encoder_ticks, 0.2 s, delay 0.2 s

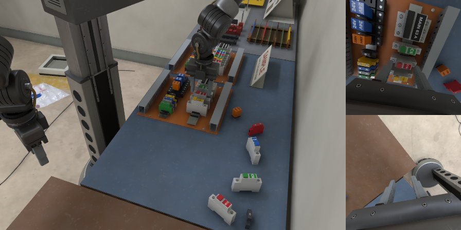R joints 94 80 -120 130 -69 -16 -126, 301 -459 173, 0 0 -100, -99 13 0, 42. L joints 80 17 -119 112 -64 -20 -68, 390 137 85, 0 0 -100, 94 34 0, 56. Torso joints 919. Base. Camera 855 -594 712, -48 58 -66, 77 64 1
3113,2956,685,3528,1264,1866,618,42,2956,2239,699,3317,1325,1817,1276,56,919,0,0,2048

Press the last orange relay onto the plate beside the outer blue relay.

3113,2956,685,3528,1263,1866,619,42,2987,2243,714,3354,1300,1839,1309,56,919,0,0,2048
